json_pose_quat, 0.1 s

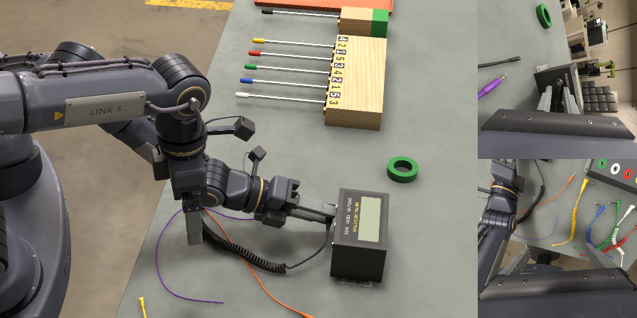R 387 -221 238, 0 0 -100, 0 -100 0, 110. L 646 -110 56, 91 -24 -32, 20 -42 88, 21. Camera 315 -1008 1022, 14 74 -66, 98 -20 -2
{"right": {"position": [0.387, -0.221, 0.238], "rotation": [0.000, -1.000, 0.000, 0.001], "gripper": 0.110}, "left": {"position": [0.646, -0.110, 0.056], "rotation": [0.388, 0.724, 0.371, 0.432], "gripper": 0.021}}

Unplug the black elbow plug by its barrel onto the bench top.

{"right": {"rotation": [0.000, -1.000, 0.001, 0.000]}, "left": {"position": [0.647, -0.110, 0.056], "gripper": 0.000}}
